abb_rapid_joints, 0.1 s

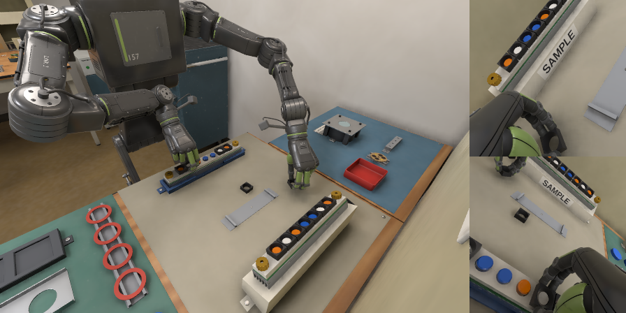R joints 72 21 -112 126 -155 94 -64, 347 -32 56, 0 1 -100, 100 -3 0, 26, tips 15 27 124, 24 68 125, 6 68 125, -10 42 56, -22 42 51. L joints 69 37 -91 71 66 -35 18, 613 187 32, 0 0 -100, -90 44 -1, 24, tips 13 -27 124, 23 -66 125, 5 -66 125, -10 -43 56, -22 -42 51. Torso joints 466. Base. Camera 870 -289 520, -60 52 -61, 65 76 1
T_ROB_R: MoveAbsJ [71.8,21.5,-111.9,126.0,-155.3,93.6,-64.5], vmax, fine, tool0;
T_ROB_R: g_MoveTo 26.5;
T_ROB_R: Set_thumb [14.7,26.6,124.3];
T_ROB_R: Set_index [23.7,67.8,125.4];
T_ROB_R: Set_middle [5.8,68.5,125.5];
T_ROB_R: Set_ring [-10.0,42.3,56.2];
T_ROB_R: Set_little [-22.0,41.9,51.1];
T_ROB_L: MoveAbsJ [68.6,37.1,-91.0,71.4,66.3,-35.1,17.8], vmax, fine, tool0;
T_ROB_L: g_MoveTo 24.1;
T_ROB_L: Set_thumb [13.1,-26.8,124.2];
T_ROB_L: Set_index [23.2,-65.7,124.9];
T_ROB_L: Set_middle [5.1,-66.0,124.7];
T_ROB_L: Set_ring [-10.0,-43.1,55.7];
T_ROB_L: Set_little [-21.8,-41.7,51.3];
Set_torso [466.5];
Set_base [0.0,0.0,0.0];

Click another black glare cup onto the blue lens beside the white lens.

T_ROB_R: MoveAbsJ [72.1,21.8,-111.8,126.7,-154.9,93.9,-64.5], vmax, fine, tool0;
T_ROB_R: g_MoveTo 33.8;
T_ROB_R: Set_thumb [14.7,21.6,124.3];
T_ROB_R: Set_index [23.7,71.8,125.4];
T_ROB_R: Set_middle [5.8,72.4,125.5];
T_ROB_R: Set_ring [-10.1,41.2,56.1];
T_ROB_R: Set_little [-21.6,41.9,51.0];
T_ROB_L: MoveAbsJ [70.2,41.5,-92.3,84.9,55.7,-39.9,33.2], vmax, fine, tool0;
T_ROB_L: g_MoveTo 9.4;
T_ROB_L: Set_thumb [16.1,-56.3,113.9];
T_ROB_L: Set_index [21.6,-51.9,120.7];
T_ROB_L: Set_middle [5.0,-51.5,118.8];
T_ROB_L: Set_ring [-10.2,-43.5,55.5];
T_ROB_L: Set_little [-21.4,-41.7,51.3];
Set_base [0.0,-0.1,0.0];
